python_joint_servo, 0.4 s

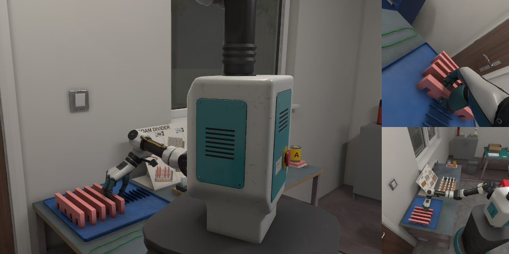R joints 41 23 58 62 -85 -84, 586 -309 60, 21 9 -97, 31 94 15, 24, tips 15 27 124, 24 67 125, 6 66 125, -10 40 67, -21 39 59. Torso joints 408. Base. Camera -204 588 568, 45 -87 -19, -89 -46 1
arm.servo_j([0.708, 0.397, 1.019, 1.074, -1.478, -1.469])
arm.gripper.move(0.024)
arm.move_thumb(0.015, 0.027, 0.124)
arm.move_index(0.024, 0.067, 0.125)
arm.move_middle(0.006, 0.066, 0.125)
arm.move_ring(-0.010, 0.040, 0.067)
arm.move_little(-0.021, 0.039, 0.059)
torso.move(0.408)
base.move(0.000, 0.000, 0.000)

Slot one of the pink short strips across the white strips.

arm.gripper.move(0.011)
arm.move_thumb(0.016, 0.034, 0.124)
arm.move_index(0.021, 0.060, 0.125)
arm.move_middle(0.004, 0.059, 0.125)
